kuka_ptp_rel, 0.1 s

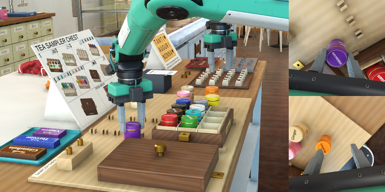R joints 104 70 -109 123 -89 83 -83, 464 -341 135, 0 1 -100, -70 -71 0, 61. L joints 104 26 -122 91 103 -64 13, 626 138 67, 0 0 -100, -71 -70 0, 43. Torso joints 557. Base. Camera 231 1196 451, 31 -92 -26, -95 -31 -3

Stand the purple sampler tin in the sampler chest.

L: PTP_REL {A1 0.73, A2 0.23, A3 0.49, A4 0.28, A5 0.47, A6 -0.88, A7 -0.07}
L: GRIP(33.3)
